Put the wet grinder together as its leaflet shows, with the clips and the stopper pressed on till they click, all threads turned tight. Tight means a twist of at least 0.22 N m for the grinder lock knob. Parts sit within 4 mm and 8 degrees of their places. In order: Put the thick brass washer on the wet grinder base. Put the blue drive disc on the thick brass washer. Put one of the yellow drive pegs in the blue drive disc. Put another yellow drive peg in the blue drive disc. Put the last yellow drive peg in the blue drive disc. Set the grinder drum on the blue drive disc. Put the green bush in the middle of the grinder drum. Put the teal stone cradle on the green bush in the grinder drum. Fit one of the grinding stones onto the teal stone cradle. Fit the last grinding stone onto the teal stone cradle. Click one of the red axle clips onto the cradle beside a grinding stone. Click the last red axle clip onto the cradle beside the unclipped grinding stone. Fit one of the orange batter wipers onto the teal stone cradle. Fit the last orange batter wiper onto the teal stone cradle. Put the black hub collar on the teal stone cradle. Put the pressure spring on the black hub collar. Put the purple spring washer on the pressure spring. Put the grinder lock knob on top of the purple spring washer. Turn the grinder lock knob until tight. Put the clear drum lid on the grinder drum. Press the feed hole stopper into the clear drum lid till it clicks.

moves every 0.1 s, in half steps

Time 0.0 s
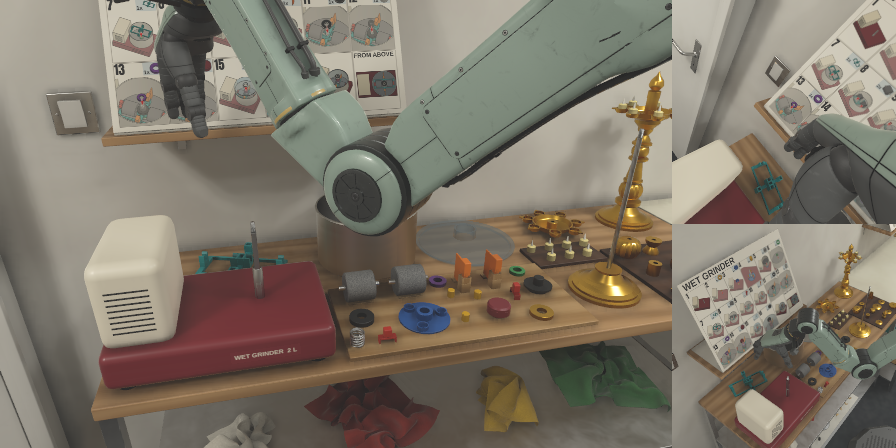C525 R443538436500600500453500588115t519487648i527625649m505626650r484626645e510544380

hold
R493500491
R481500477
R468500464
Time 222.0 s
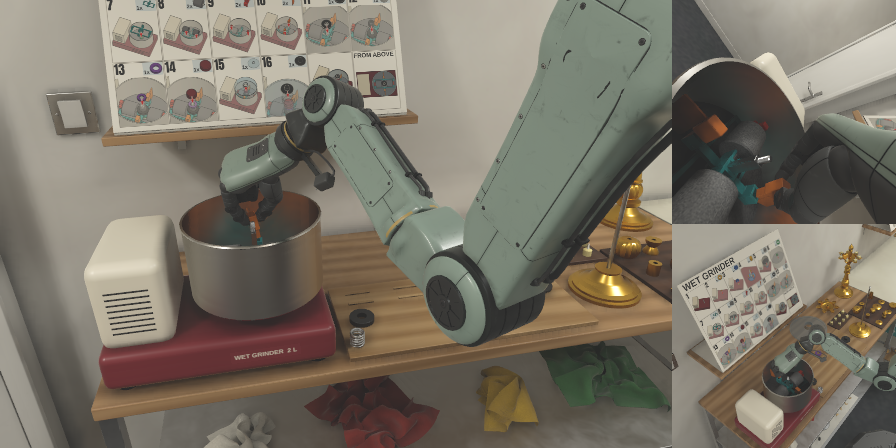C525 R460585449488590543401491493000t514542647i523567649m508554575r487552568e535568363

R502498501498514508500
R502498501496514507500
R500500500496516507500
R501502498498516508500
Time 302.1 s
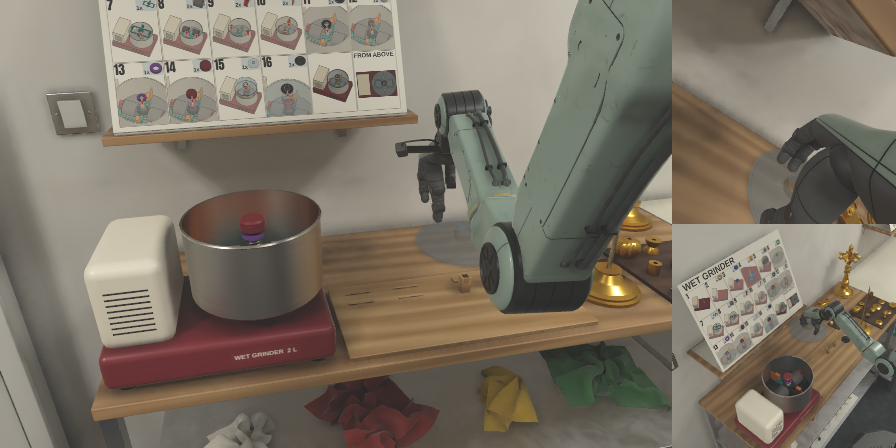C525 R550599491507599509499492600062t520516649i531597650m508597650r487548580e552567371

R571542564500498500500
R571544564499498502500
R569544564499498502500
R558538558498500503500
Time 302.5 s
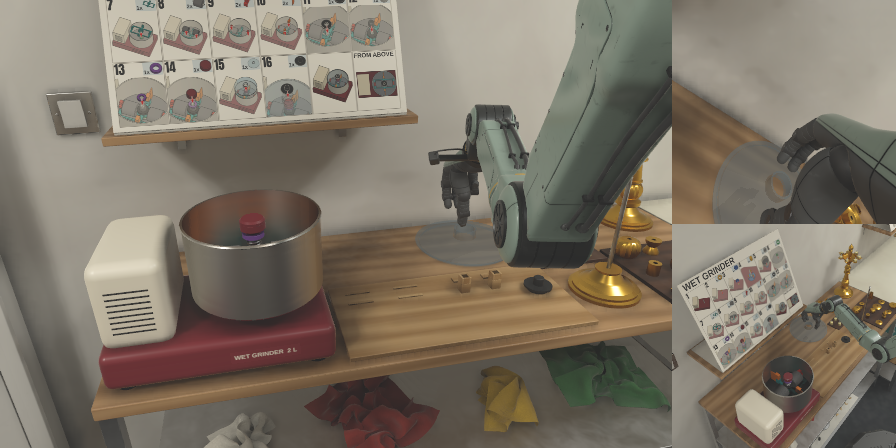C525 R565609504505600506498494600062t520516649i531597650m508597650r487548580e558560384

R547534549497500505500
R542532546495500504500
R535528542495502504500
R527524537494502506500
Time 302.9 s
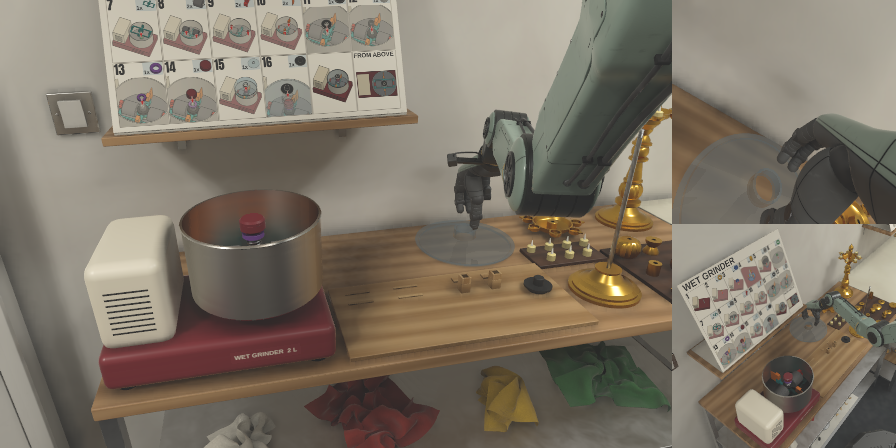C525 R574616514501600501499499600062t520516649i531597650m508597650r487548580e564550397

R516516524495500504500
hold
R498500499
hold
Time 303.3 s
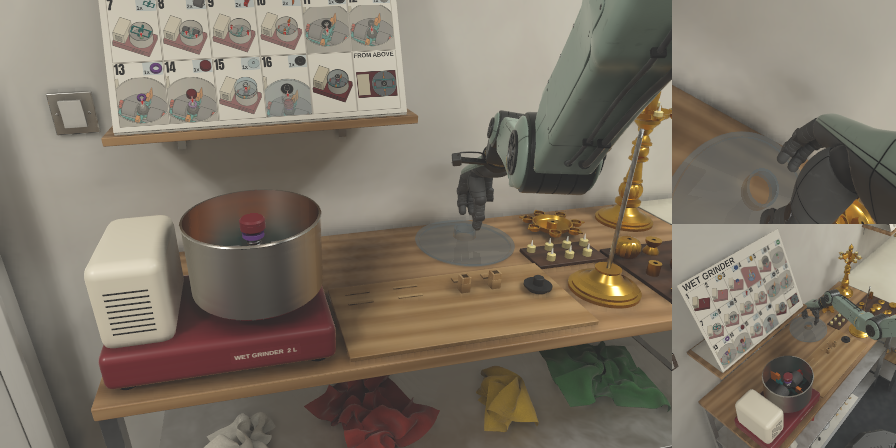C525 R576617516500600500498500600062t520516649i531597650m508597650r487548580e566545402

hold
R490510501
R481522500
R482528499
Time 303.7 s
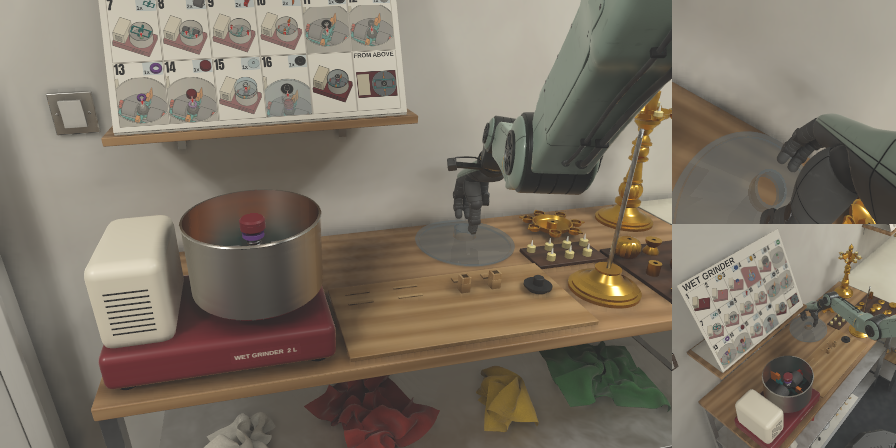C525 R573620516500600500498500600062t520516649i531597650m508597650r487548580e565545402

R491528499
R497526501
R500524500
R501516498
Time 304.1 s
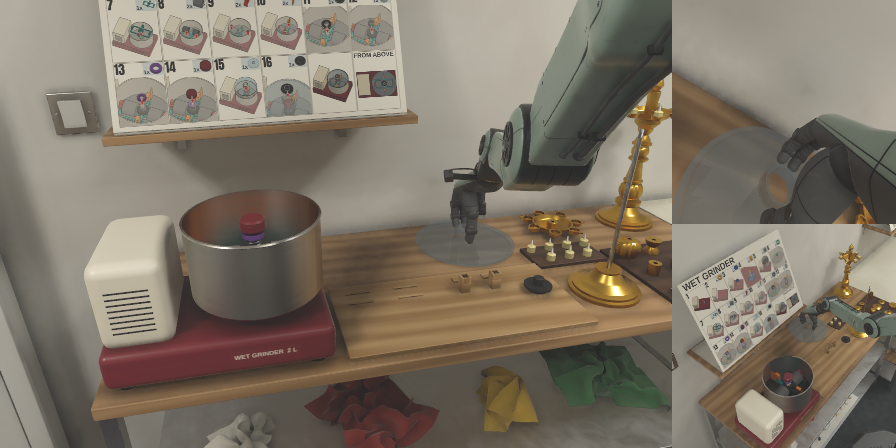C525 R572626516500600500498500600062t520516649i531597650m508597650r487548580e565543405

hold
hold
Rt500504500i500497500m500497500
Rt500507500i500495500m500495500
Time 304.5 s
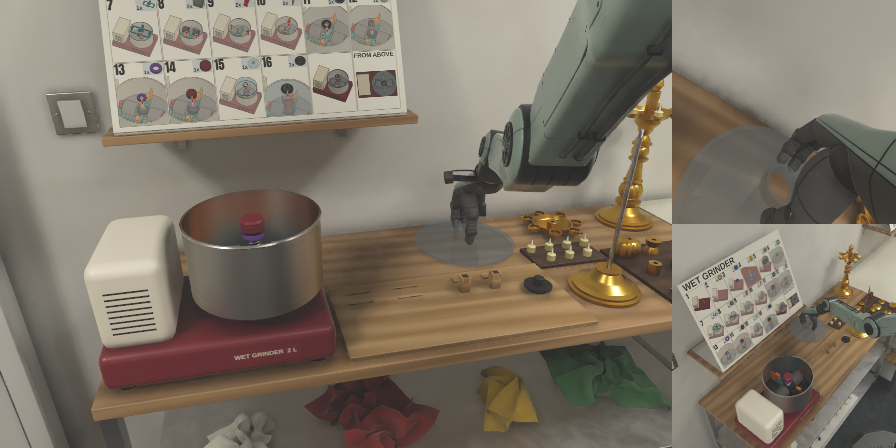C525 R572626516500600500498500600058t520518649i531595650m508595650r487548580e565543405

Ri500495500m500494500
Rt500504500i500495500m500494500
Rt500503500i500495500m500494500
Rt500503500i500495500m500494500
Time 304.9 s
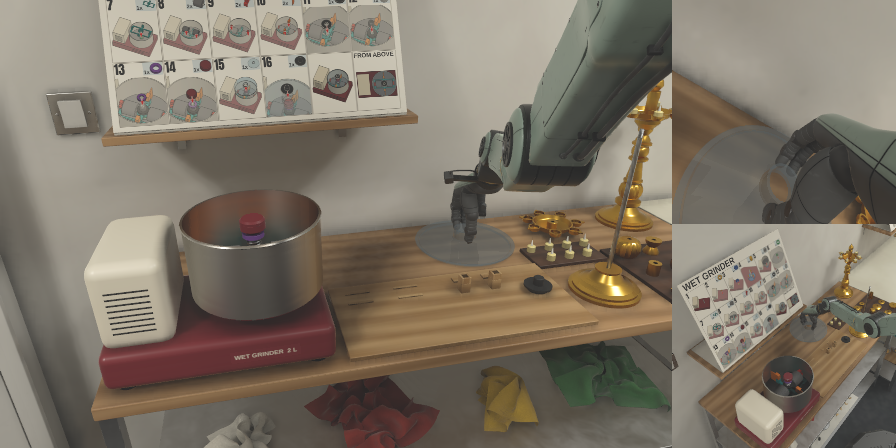C525 R572626516500600500498500600047t520522649i531589650m508589650r487548580e565543404

Rt500499500i500495500m500500499
Ri500494500
Rt500506499i499498499m500496498
Rt501515498i499496499m500492499r500500497
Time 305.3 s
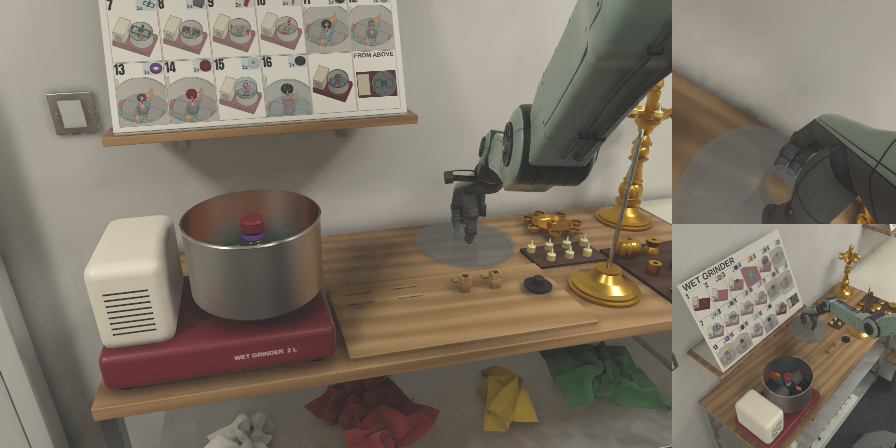C525 R572626516500600500499500600046t520522649i531586650m508587649r487548579e565543405

Rt501522496i499493498m499489498r500500496
R500500500i499492498
Ri499491498r500500497
Rm500490497r500500497
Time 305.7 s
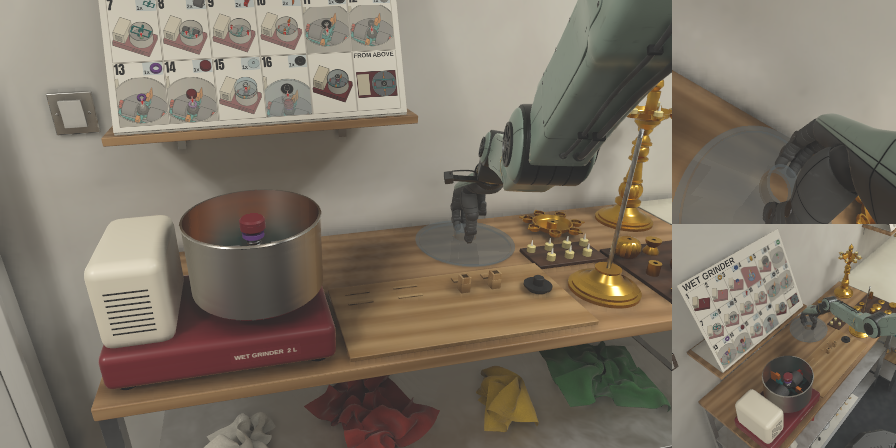C525 R572626516500600500498500600043t520524649i531586650m508586650r487548575e565543405

Rr500500497
Rr500501497
Rr500501497
R500494500
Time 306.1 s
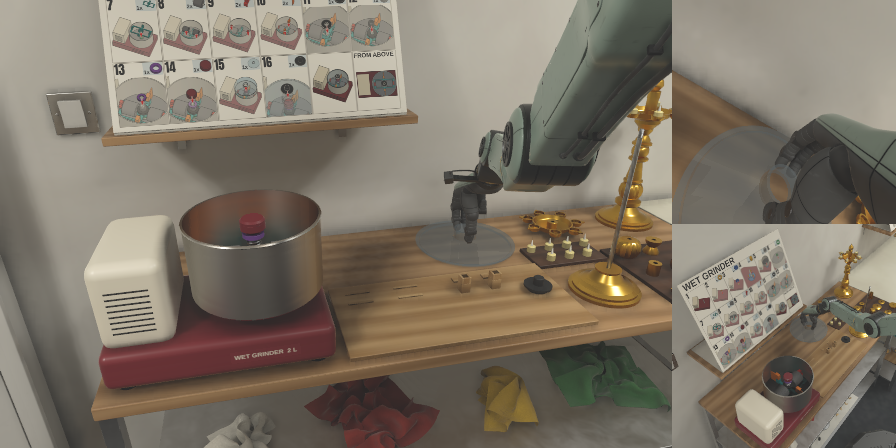C525 R572626516500600500498500600043t520524649i531586650m508586650r487549571e565543405

R500476500r500501497
R498458496
R490450485
R486448473r500502499
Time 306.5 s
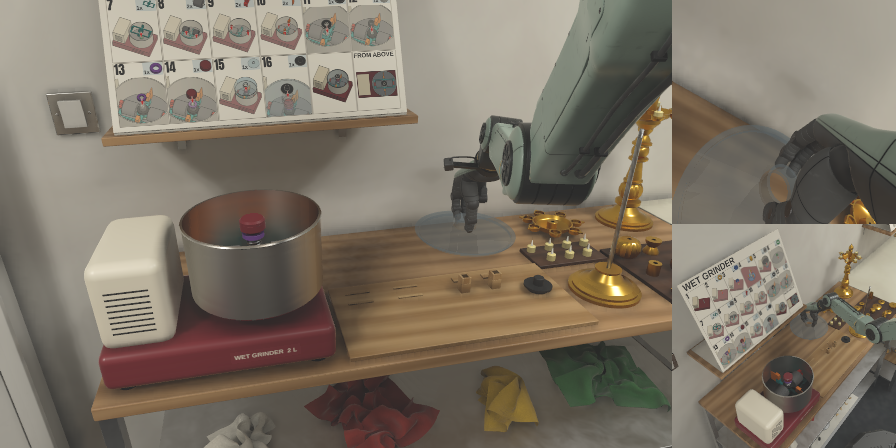C525 R571617513500600500499500600043t520524649i531586650m508586650r487550568e564547400

R483450466500502500500
R478448459
R474446454
R472442449
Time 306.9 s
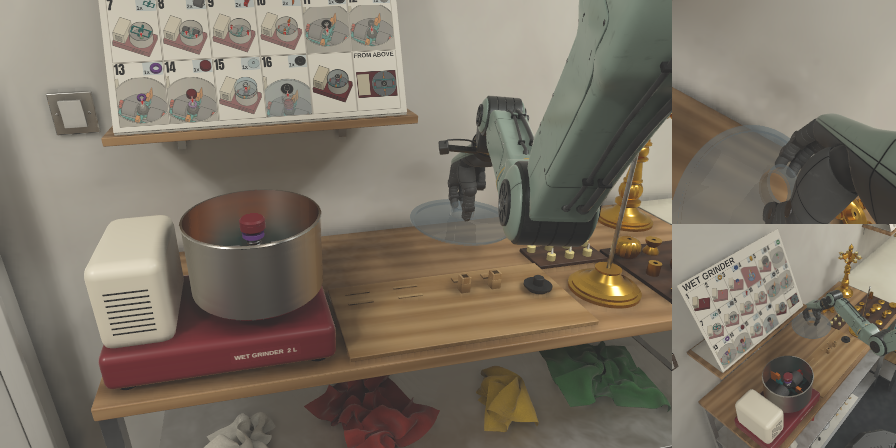C525 R566606504500600501500499600043t520524649i531586650m508586650r487552568e561556389

R469434442497502501500
R467430438
R463430438
R457432435
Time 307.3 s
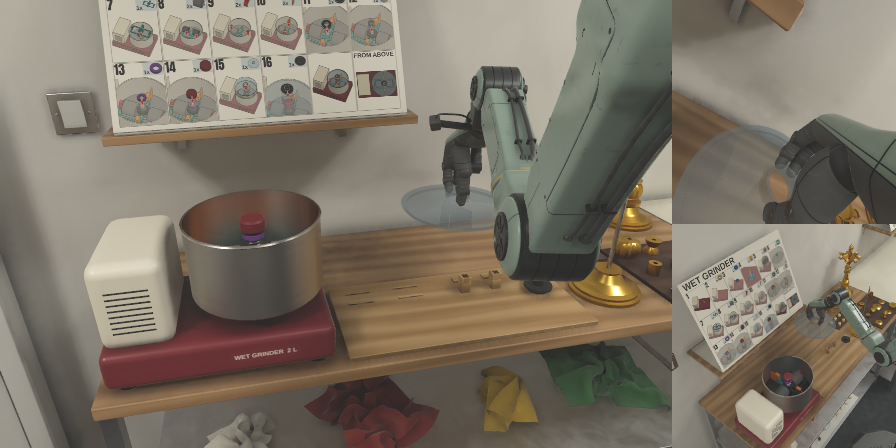C525 R559590490500600501501499600043t520524649i531586650m508586650r487552568e557562380

R456436434
R451440434
R444442434
R440446434
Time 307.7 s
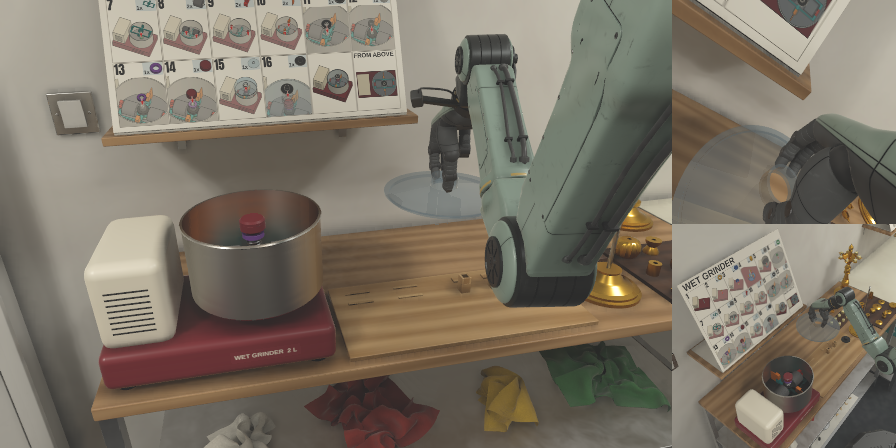C525 R548577475500600501501499600043t520524649i531586650m508586650r487552568e553566373

R436452436
R431458436
R428462438497498501500
R422468439497496501500
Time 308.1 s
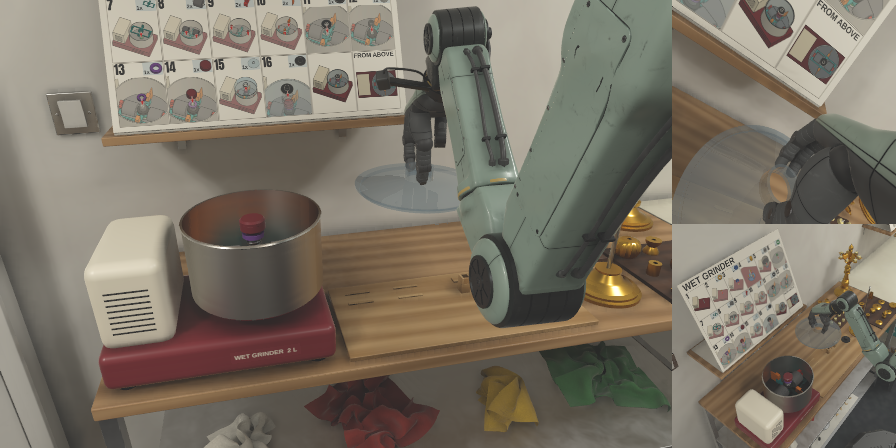C525 R532568461500600501500499600043t520524649i531586650m508586650r487552568e548568367

R419474440
R415478444500498500500
R410482451500498500500
R407486456497498501500
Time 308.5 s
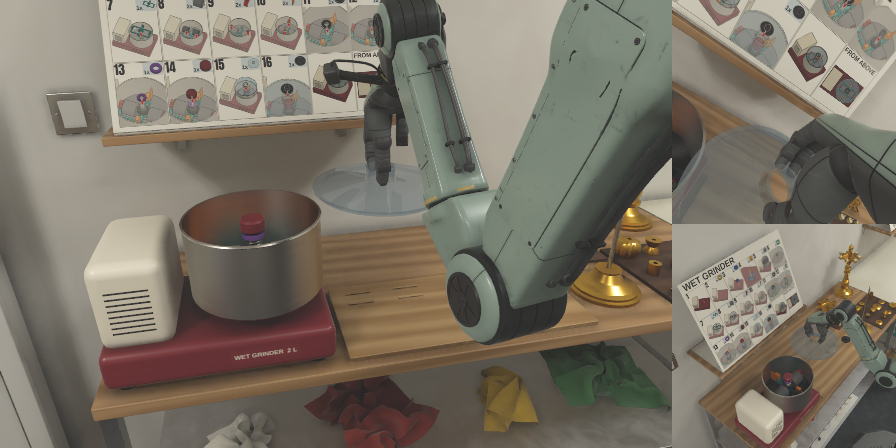C525 R513564449500600501499499600043t520524649i531586650m508586650r487552568e541569363

R404488461
R401494467
R401496471
R400498473
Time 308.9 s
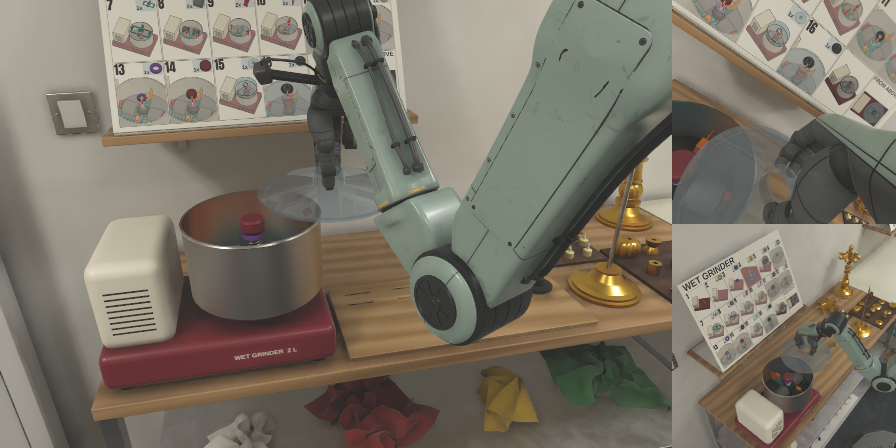C525 R492562441500600500499500600043t520524649i531586650m508586650r487552568e532568363

R399502477
R401504483
R404506485
R417506487
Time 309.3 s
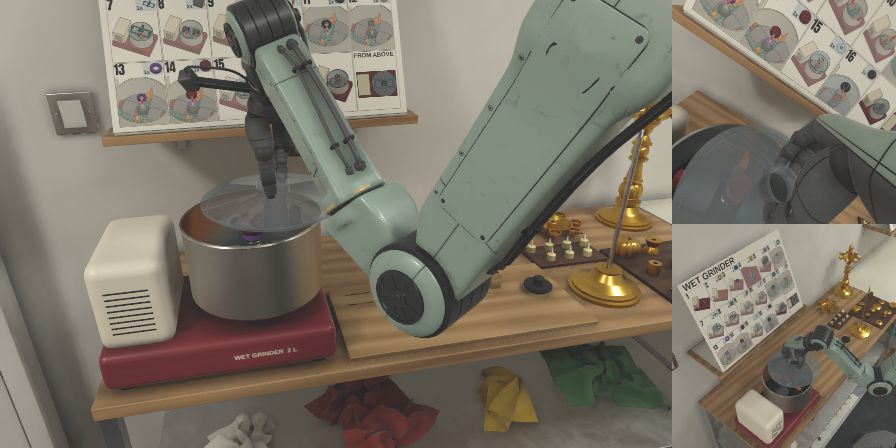C525 R470564437501600500499500600043t520524649i531586650m508586650r487552568e521565363

R435504492
R461502495
R485500498
hold
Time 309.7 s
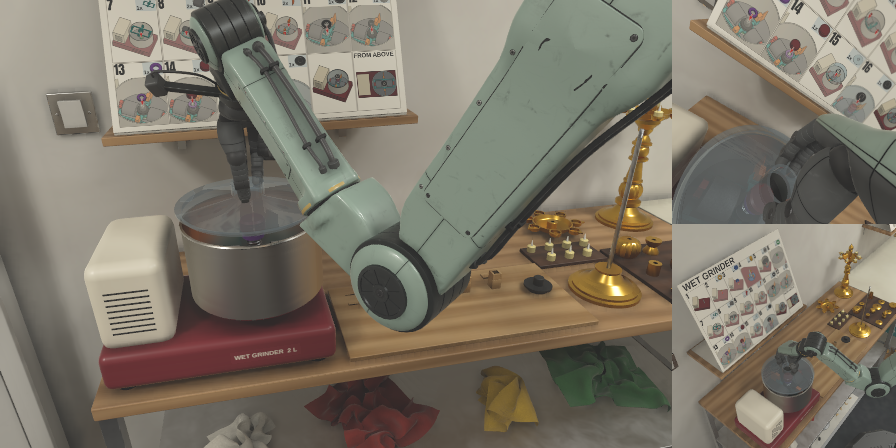C525 R462564436500600500498500600043t520524649i531586650m508586650r487552568e516563363

hold
hold
R500498500500502500500
R500504500
